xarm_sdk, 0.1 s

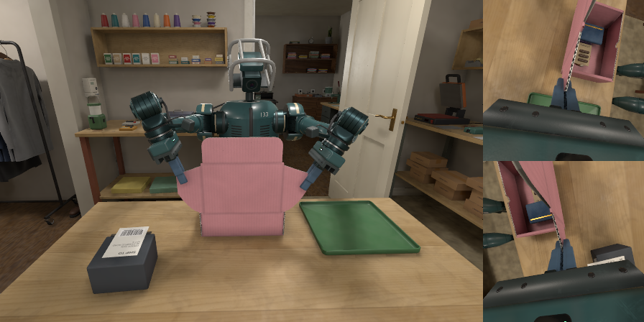R 613 -222 1032, 0 36 -93, 100 0 0, 2. L 617 116 1008, 0 -53 -85, -100 0 0, 2. Base. Camera 1244 -84 1303, -94 4 -33, 4 100 0
right.set_servo_cartesian([612.9, -221.9, 1032.2, -179.9, -20.8, 90.1])
right.set_gripper_position(17)
left.set_servo_cartesian([616.9, 116.1, 1008.2, -179.9, -32.3, -89.9])
left.set_gripper_position(16)
base.move(0.0, 0.0, 0.0)

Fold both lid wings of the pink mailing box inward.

right.set_servo_cartesian([610.8, -221.5, 1032.2, -179.9, -20.8, 87.6])
right.set_gripper_position(0)
left.set_servo_cartesian([614.6, 116.4, 1008.2, -179.9, -32.3, -86.9])
left.set_gripper_position(0)
base.move(0.0, -0.2, 0.0)
